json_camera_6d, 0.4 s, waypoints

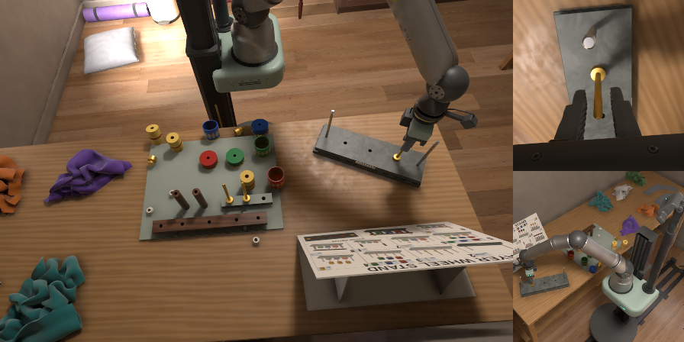R 416 -78 817, 7 47 88, -40 82 -41, 24. Base. Camera 833, -6 -47 -88
{"arm": {"position": [0.416, -0.078, 0.817], "rotation": [0.912, 0.327, -0.247, -0.404, 0.820, -0.406], "gripper": 0.024}, "base": [0.000, 0.000, 0.000]}

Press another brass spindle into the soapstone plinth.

{"arm": {"position": [0.408, -0.097, 0.779], "rotation": [0.912, 0.328, -0.246, -0.404, 0.820, -0.405], "gripper": 0.024}, "base": [0.000, 0.000, 0.000]}
